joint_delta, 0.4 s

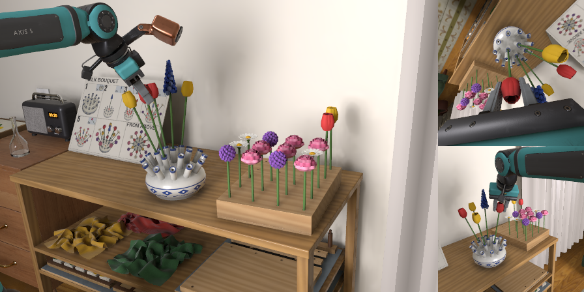R joints -70 -25 115 -6 59 32, 233 418 315, 26 45 -85, -67 72 17, 34. Base. Camera 740 -611 570, -28 90 -34, 96 28 -6

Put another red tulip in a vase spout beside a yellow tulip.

R496506527493463510466 B500500500
